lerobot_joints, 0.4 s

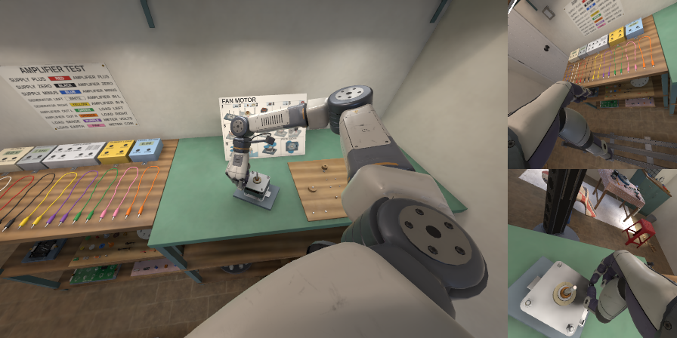R joints 92 51 -113 88 127 -75 -98, 469 -263 83, -4 -10 -99, -57 82 -6, 0, tips 18 35 106, 19 55 108, 7 44 66, -10 41 59, -21 39 54. L joints 93 96 -54 126 94 -89 31, 380 400 386, 0 0 -100, -100 0 0, 96, tips 15 12 123, 21 -106 124, 4 -106 125, -13 -107 122, -28 -104 102. Torso joints 700. Base. Camera 114 -47 612, 55 -40 -73, -59 -81 0
{"right_j1.pos": 91.7, "right_j2.pos": 51.3, "right_j3.pos": -113.2, "right_j4.pos": 88.0, "right_j5.pos": 126.8, "right_j6.pos": -75.5, "right_j7.pos": -98.2, "right_grip.pos": 0, "right_thumb_x.pos": 17.5, "right_thumb_y.pos": 34.8, "right_thumb_z.pos": 105.8, "right_index_x.pos": 18.6, "right_index_y.pos": 55.5, "right_index_z.pos": 107.8, "right_middle_x.pos": 6.8, "right_middle_y.pos": 43.6, "right_middle_z.pos": 66.3, "right_ring_x.pos": -9.9, "right_ring_y.pos": 41.0, "right_ring_z.pos": 58.6, "right_little_x.pos": -21.2, "right_little_y.pos": 39.4, "right_little_z.pos": 53.8, "left_j1.pos": 92.8, "left_j2.pos": 96.3, "left_j3.pos": -54.0, "left_j4.pos": 126.5, "left_j5.pos": 94.0, "left_j6.pos": -89.4, "left_j7.pos": 31.4, "left_grip.pos": 100, "left_thumb_x.pos": 15.1, "left_thumb_y.pos": 12.0, "left_thumb_z.pos": 123.1, "left_index_x.pos": 21.1, "left_index_y.pos": -105.7, "left_index_z.pos": 124.2, "left_middle_x.pos": 4.0, "left_middle_y.pos": -106.2, "left_middle_z.pos": 125.3, "left_ring_x.pos": -12.5, "left_ring_y.pos": -106.9, "left_ring_z.pos": 121.5, "left_little_x.pos": -28.1, "left_little_y.pos": -104.4, "left_little_z.pos": 102.2, "t1.pos": 700.4, "forward.pos": 0.0, "left.pos": 0.0, "turn_left.pos": 0.0}

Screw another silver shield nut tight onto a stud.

{"right_j1.pos": 92.6, "right_j2.pos": 58.4, "right_j3.pos": -113.8, "right_j4.pos": 95.5, "right_j5.pos": 123.8, "right_j6.pos": -61.1, "right_j7.pos": -79.1, "right_grip.pos": 0, "right_thumb_x.pos": 18.3, "right_thumb_y.pos": 40.6, "right_thumb_z.pos": 103.0, "right_index_x.pos": 19.9, "right_index_y.pos": 47.7, "right_index_z.pos": 103.1, "right_middle_x.pos": 6.8, "right_middle_y.pos": 44.1, "right_middle_z.pos": 63.6, "right_ring_x.pos": -9.9, "right_ring_y.pos": 42.1, "right_ring_z.pos": 56.5, "right_little_x.pos": -21.1, "right_little_y.pos": 39.9, "right_little_z.pos": 52.2, "left_j1.pos": 92.6, "left_j2.pos": 96.6, "left_j3.pos": -54.4, "left_j4.pos": 126.7, "left_j5.pos": 93.8, "left_j6.pos": -88.9, "left_j7.pos": 31.3, "left_grip.pos": 100, "left_thumb_x.pos": 15.1, "left_thumb_y.pos": 12.0, "left_thumb_z.pos": 123.1, "left_index_x.pos": 21.1, "left_index_y.pos": -105.7, "left_index_z.pos": 124.2, "left_middle_x.pos": 4.0, "left_middle_y.pos": -106.2, "left_middle_z.pos": 125.3, "left_ring_x.pos": -12.5, "left_ring_y.pos": -106.9, "left_ring_z.pos": 121.5, "left_little_x.pos": -28.1, "left_little_y.pos": -104.4, "left_little_z.pos": 102.2, "t1.pos": 702.8, "forward.pos": 0.1, "left.pos": 0.1, "turn_left.pos": 0.0}
